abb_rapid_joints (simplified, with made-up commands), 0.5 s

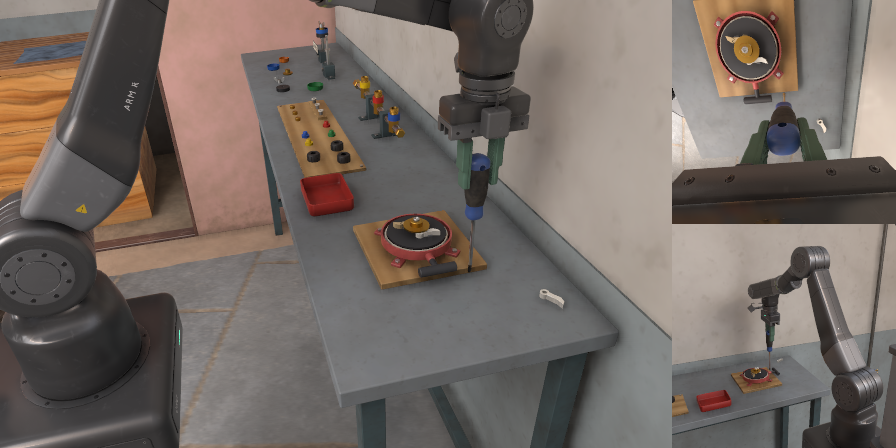R joints -11 41 66 -1 72 101, 638 44 177, 0 -1 -100, 100 0 0, 32. Torso joints 470. Base. Camera 309 -584 542, 15 83 -53, 97 -22 -6
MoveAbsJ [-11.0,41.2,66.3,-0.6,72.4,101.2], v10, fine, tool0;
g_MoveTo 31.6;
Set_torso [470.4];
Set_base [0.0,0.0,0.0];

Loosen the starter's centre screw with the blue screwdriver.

MoveAbsJ [-12.5,37.0,63.0,0.1,79.9,102.5], v150, fine, tool0;
g_MoveTo 21.9;
Set_base [-0.1,-0.1,0.0];
